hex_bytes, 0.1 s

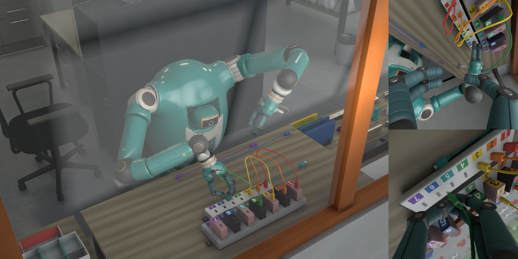R 84 1151 1270, 44 87 -23, 90 -42 14, 0, tips 0 -5 141, 12 11 146, -12 -4 141. L 180 940 1397, -50 86 -4, -11 -11 -99, 36, tips 0 27 130, 12 -26 130, -12 -26 130. Base. Camera 1233, -2 55 83, 100 4 0

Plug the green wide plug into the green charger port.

85885E84880C7F885DFFF8008008008008008008008008007FB7E67FF823831858B70800800800800800800800800800800800800
